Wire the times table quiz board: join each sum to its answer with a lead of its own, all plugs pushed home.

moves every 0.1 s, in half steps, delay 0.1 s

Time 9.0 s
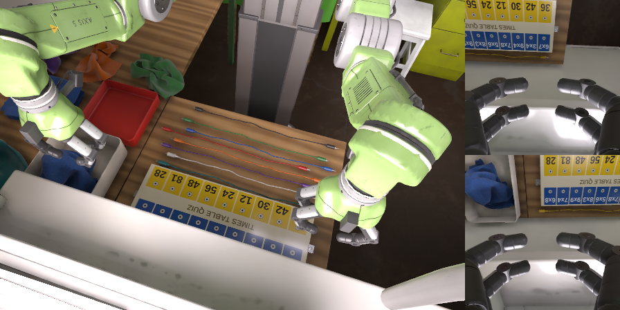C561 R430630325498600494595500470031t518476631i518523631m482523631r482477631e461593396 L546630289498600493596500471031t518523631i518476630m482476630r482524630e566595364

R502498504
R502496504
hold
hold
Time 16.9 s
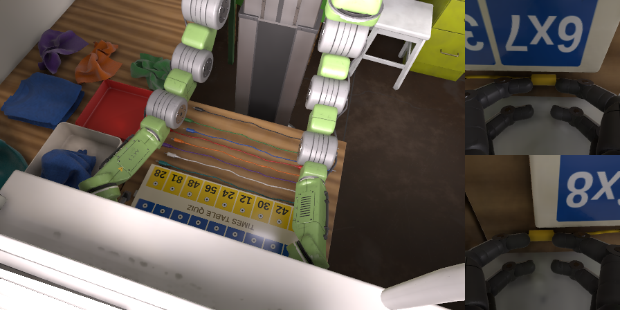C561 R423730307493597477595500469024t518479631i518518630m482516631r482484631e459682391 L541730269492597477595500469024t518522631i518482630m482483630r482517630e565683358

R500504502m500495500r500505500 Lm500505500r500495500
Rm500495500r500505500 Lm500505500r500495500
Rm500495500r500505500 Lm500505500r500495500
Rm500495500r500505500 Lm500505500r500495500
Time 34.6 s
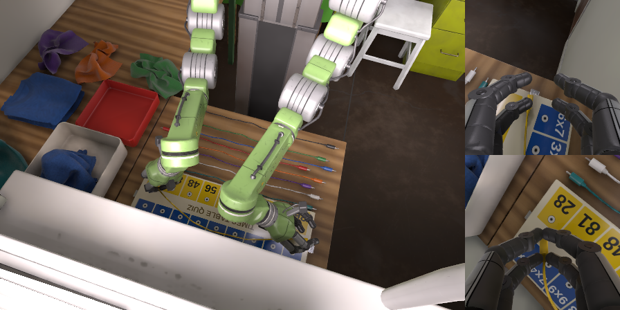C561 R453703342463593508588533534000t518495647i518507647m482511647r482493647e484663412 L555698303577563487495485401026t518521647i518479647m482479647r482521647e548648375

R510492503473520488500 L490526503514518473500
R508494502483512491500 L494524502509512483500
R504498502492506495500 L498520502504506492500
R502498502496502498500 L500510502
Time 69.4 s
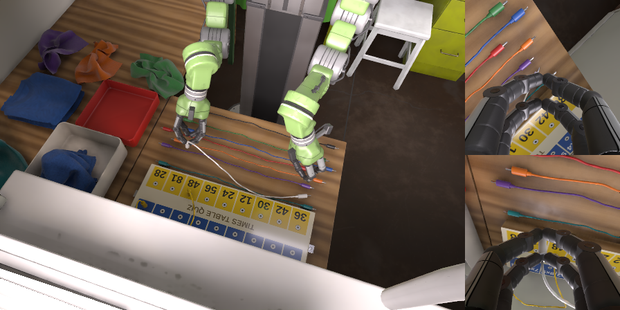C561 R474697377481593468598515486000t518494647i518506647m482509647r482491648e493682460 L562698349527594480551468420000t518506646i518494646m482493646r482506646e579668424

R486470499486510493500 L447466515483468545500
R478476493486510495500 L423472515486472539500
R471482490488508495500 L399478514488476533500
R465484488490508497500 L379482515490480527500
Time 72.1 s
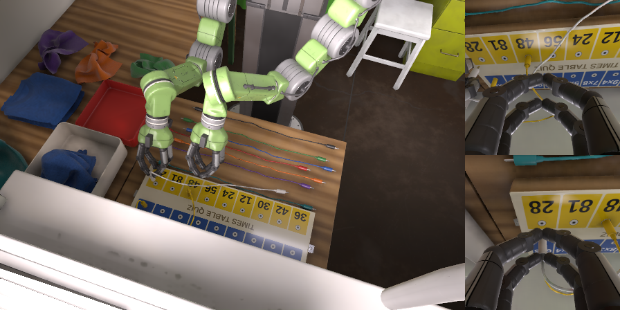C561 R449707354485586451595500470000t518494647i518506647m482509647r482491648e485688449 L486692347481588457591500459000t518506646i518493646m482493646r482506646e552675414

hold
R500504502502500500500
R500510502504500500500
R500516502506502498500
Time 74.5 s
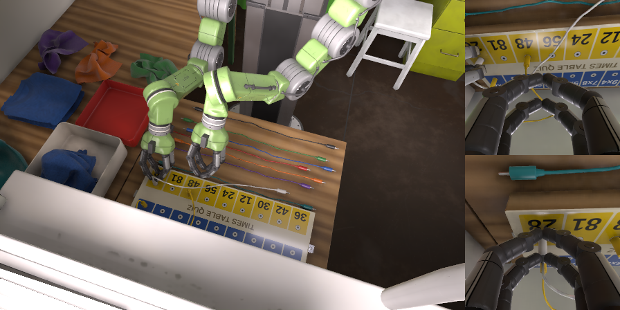C561 R449716355484586452595500469000t518494647i518506647m482509647r482491647e486689451 L487692346481588457591500460000t518506646i518493646m482493646r482506646e552675414

hold
R502492502 L502498504
Li500503499
hold
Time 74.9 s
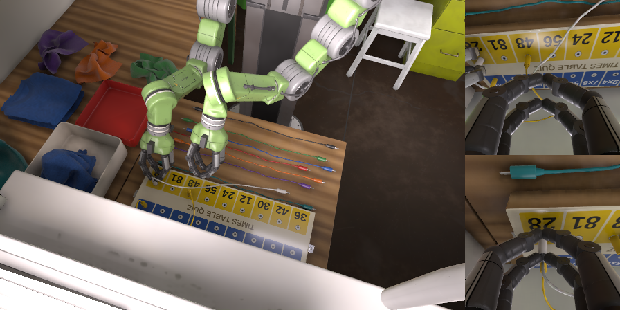C561 R449715355485587454595500469000t518494647i518506647m482509647r482491648e485689450 L486692346481588457591500459000t518506646i518493646m482493646r482506646e552675414

R502496500 L504498502t500498499
Rt500499499i500499498m500498498r500502498 L516500507502504498500t500503499i500498499m500499499r500501499
Rt500491500i500508499m500506499r500494499 L535502514504508496500t500511500i500489500m500491500r500510501
R502496502t500486500i500514500m500511499r500488499 L564502524508516494500t500516500i500484501m500486501r500515501
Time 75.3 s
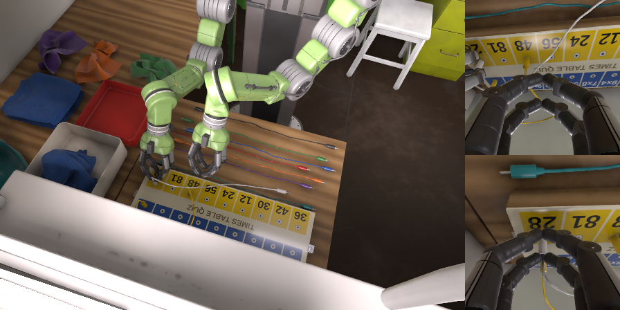C561 R448715354485587454595500469000t518493646i518507646m482509647r482491647e485688450 L488693347481589458591500458000t518508646i518492646m482492646r482507645e553675415

R502494502t500488500m500512500r500488500 L586504535511524491500i500486501m500487501r500514501
R502492504t500493500i500509501m500508501 L599508540513528489500
R504486508e500500498 L601512542515528487500i500497500e562500528
R507472514m500501500r500499500e500490502 L597518540515528487500e535496516
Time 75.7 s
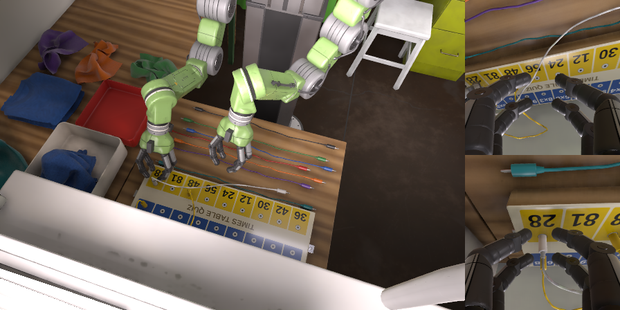C561 R449714355485587454595500469025t518480646i518520647m482520647r482479647e485688450 L505694355480593468582498443029t518523646i518477647m482479647r482521646e563678418

R507456520 L591522539513526487500
R508440528 L586528537511524489500
R502430530 L582532537513524489500t500499500i500501500
R483434515502498500500 L576528533513522489500
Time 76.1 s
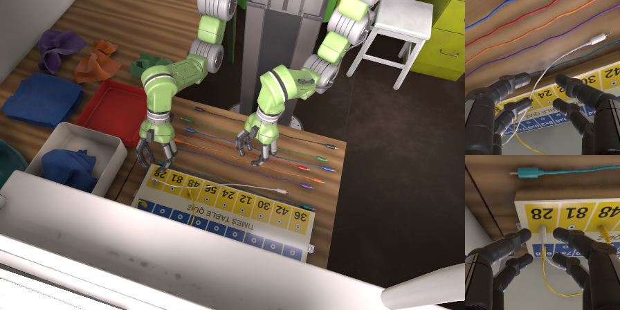C561 R450704359485587453595500469026t518479647i518521647m482521646r482479647e486687451 L524699363482596480570498429030t518523646i518477647m482478647r482522646e574680425

R458448495502494500500 L566524528509520491500
R430466472502492500500 L543518519508514494500
R411478459502490500500 L523512511
R407486454502490500500 L510504503502502496500
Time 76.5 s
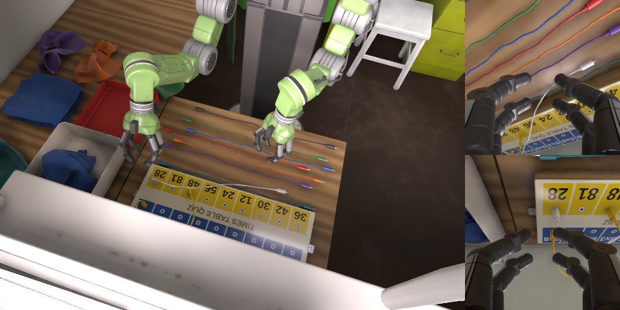C561 R440695357487588454596500473026t518479647i518521647m482521646r482479647e480682444 L535703368485598489561500421028t518522646i518478647m482478647r482522646e581679431

R411486455502492500500 L504502504
R434488466500494500500
R457490479500496500500
R479496491
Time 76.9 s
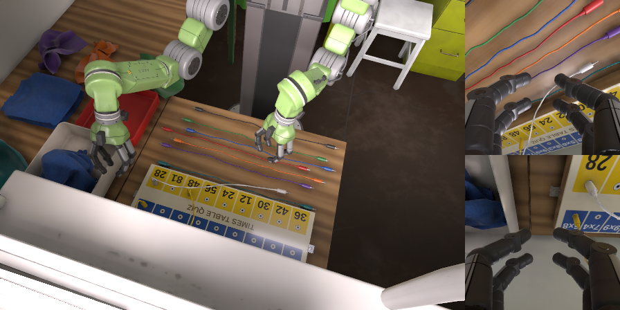C561 R423693348491589455598500479026t518479647i518521647m482521646r482479647e468674433 L536704369486598489561500421028t518522646i518478647m482478647r482522646e582679432

hold
R502498502
hold
Lt500499501i500501500m500501500r500499500
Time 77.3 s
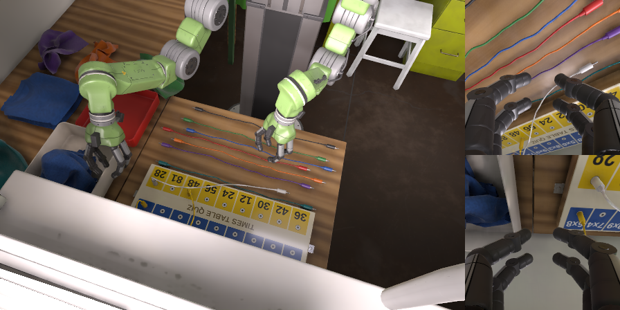C561 R422692347491589455598500479026t518479647i518521647m482521646r482479647e466673432 L536704369486598489561500421028t518522646i518478647m482478647r482522646e582679432

L502500498500504496500t500497499i500507498m500507498r500494498
L504500494501508488500t500499500i500501500m500501500r500499500
Re500502498 L507500488503516478500e485458483
L509502483504522470500
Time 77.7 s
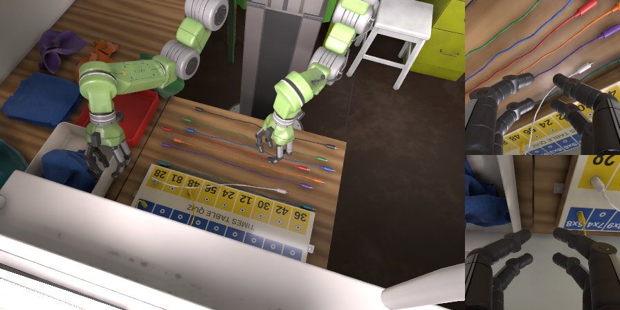C561 R422692347491589454598500479026t518479647i518521647m482521646r482479647e466673432 L536704368492599490557497418023t518520646i518481646m482481646r482519646e581677431

L509504479504526462500
L509504475503530456500
L509502475503534454500
L509504475505534454500
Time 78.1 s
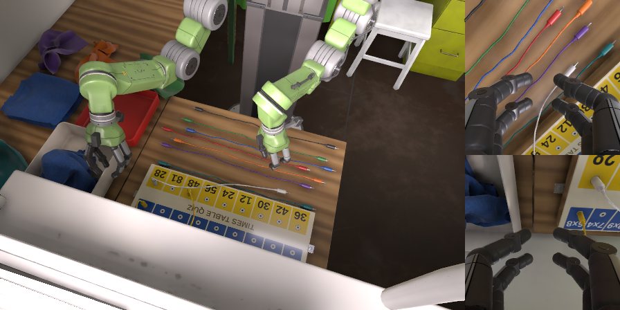C561 R422692347490589454598500479026t518479647i518521647m482521646r482479647e466673432 L539705363518598493537486408025t518521646i518480647m482479646r482521646e575666425

L509506475505532454500
L509506475503532454500
L507508478503534454500
L507508478503534454500
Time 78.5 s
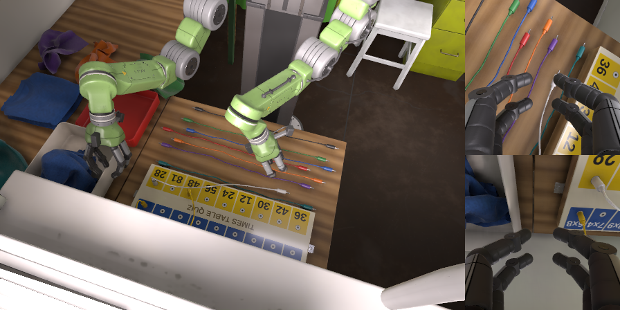C561 R422692347490589454598500479026t518479647i518521647m482521646r482479647e466673432 L541706357548587489509483402025t518521646i518480647m482479646r482521646e566658419

L507508478505534454500
Re500502498 L505510478505534454500e459486484
L505514480503532454500e463500488
Re500498498 L505520480501530458500e470522494
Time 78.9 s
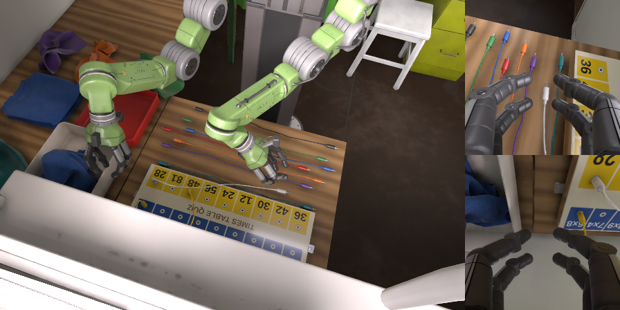C561 R422692347490588454598500479026t518479647i518521647m482521646r482479647e466674432 L542707352570568478480489403025t518521646i518480647m482479646r482521646e558655416

L505526484504526464500e478530497
Re498496498 L505526488502522472500e484530499
Re500498498 L506526494501516482500e492530500
Re500494500 L504520496501510490500e496524500
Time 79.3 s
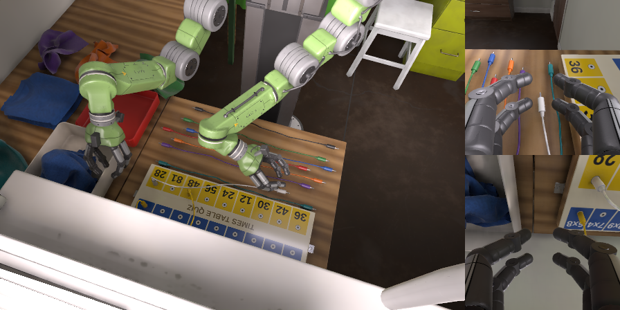C561 R422692347491589454598500479026t518479647i518521647m482521646r482479647e466674432 L543712348580549466462499407025t518521646i518480647m482479646r482521646e552660414

L504512498500504496500
hold
hold
hold
L502510502t500496500i500505500m500505500r500496500
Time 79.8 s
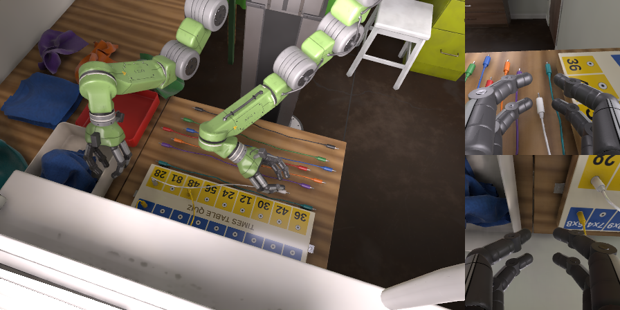C561 R422692347491589454598500479026t518479647i518521647m482521646r482479647e466673432 L543714347581547464460500408025t518521646i518480647m482479646r482521646e552663415

L502522502
L504534502t500496500r500496500
L504540502t500495499i500508498m500507498r500493498
L504540502t500499500i500501500m500501500r500499500
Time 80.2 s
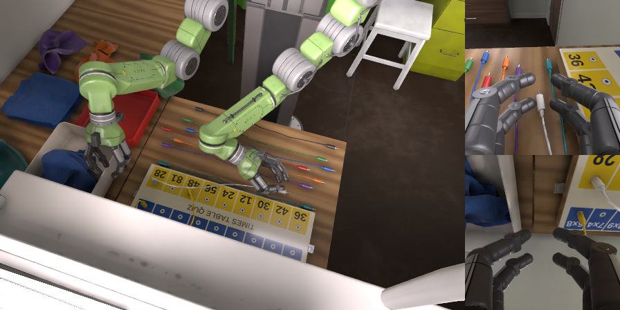C561 R422692347491589454598500479026t518479647i518521647m482521646r482479647e466673432 L544718347581547464460500408018t518517646i518483647m482483646r482518646e551665414

L502534502t500495498i500508497m500508497r500492497
L502522502t500501501i500497501m500498501r500501501
L502514502r500502501
hold
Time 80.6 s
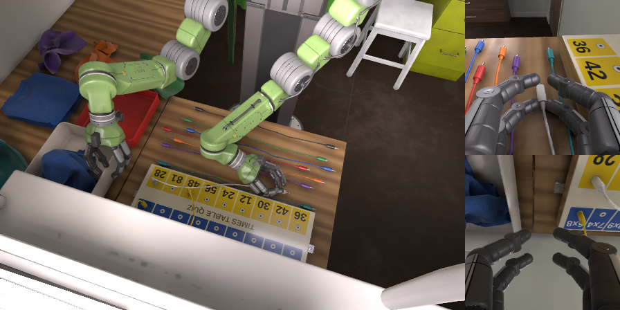C561 R422692347491589454598500479026t518479647i518521647m482521646r482479647e466673432 L544726347581547464460500408008t518513645i518489645m482489645r482512645e550668413

L502502502
Lm500498501r500502501
Lm500497501
Lt500497500i500503500m500501501r500499501
Lt500495500i500505500m500503501r500496501
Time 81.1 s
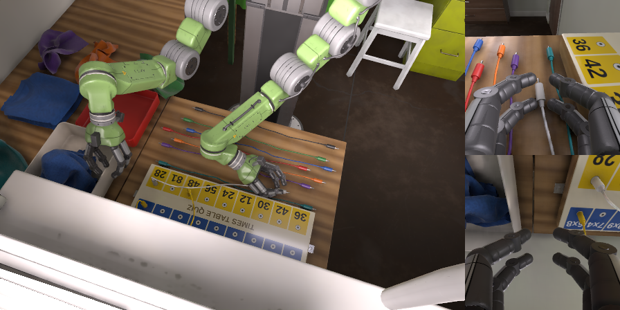C561 R422692347491589454598500479026t518479647i518521647m482521646r482479647e466673432 L544726347581547464460499409014t518515647i518485647m482486646r482515646e550668413

Lt500495500i500505500m500504500r500496500
Lt500495500i500505500m500505500r500494500
Lt500495500i500505500m500506500r500493500
R502498500 Lt500495500i500505500m500506500r500494500
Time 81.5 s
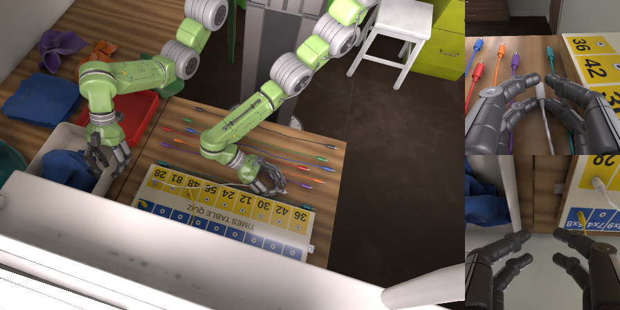C561 R422692347491588454598500479026t518479647i518521647m482521646r482479647e466673432 L543726347581547464460500408002t518509647i518490647m482487647r482510647e550668413

Lt500496500i500505500m500507499r500495499
Lt500498499i500503499m500505498r500496498
Lt500497498i500506497m500508496r500493497
L506500500r500494497
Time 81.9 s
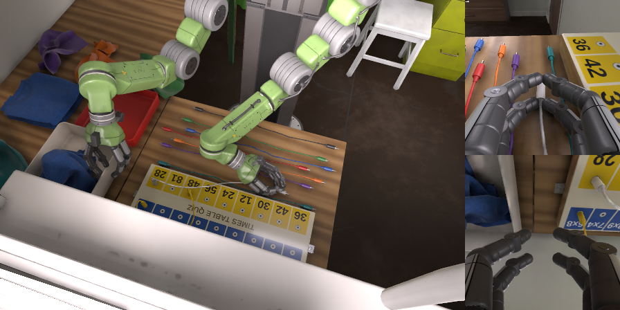C561 R421692347491588454598500479026t518479647i518521647m482521646r482479647e466673432 L543726348581547464460500408000t518506647i518493647m482488648r482507647e550668413

L504494502t500496498i500506497m500509497r500493497
L500480502498498504500
L498466504496494508500
L498460504493488514500
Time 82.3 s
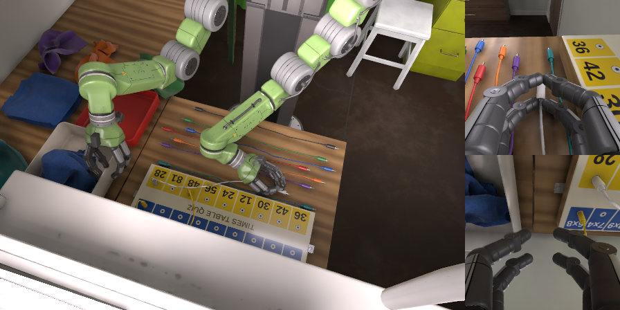C561 R421693347491589455598500479026t518479647i518521647m482521646r482479647e466673432 L543724347580548465461499408000t518506647i518494647m482489647r482507647e551667414

L500462506491484519500
L500470504491484519500
L500478502495488514500
L500488502
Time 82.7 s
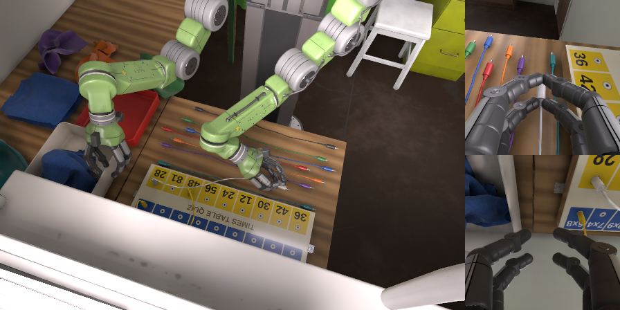C561 R422692347491589454598500479026t518479647i518521647m482521646r482479647e466673432 L543717348577556470471489405000t518506647i518494647m482489647r482507647e553665414

hold
L502500502500498500500
hold
hold
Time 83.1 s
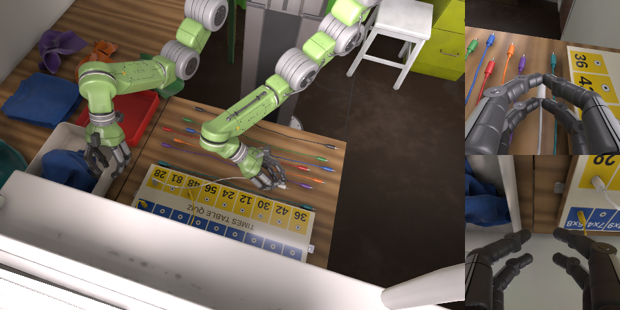C561 R421692347491589454598500479026t518479647i518521647m482521646r482479647e466673432 L542716348577558471473488404000t518506647i518494647m482489647r482507647e554664414

L496492500496496506500
R504500502498498502500 L488484499493490514500
L478472495488482525500
L468466494486474533500
